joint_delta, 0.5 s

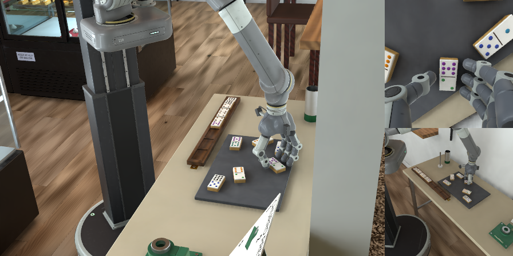R joints -22 71 5 74 -19 41 -68, 631 276 43, 0 0 -100, 2 100 0, 47, tips 0 -36 176, 30 34 178, 0 34 178, -30 34 178. Torso joints 947. Base. Camera 1799 -590 963, -79 39 -48, 47 88 -6

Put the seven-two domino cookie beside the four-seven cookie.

R500507500495500498501483t500509500i500492500m500492500r500493500 B500500500
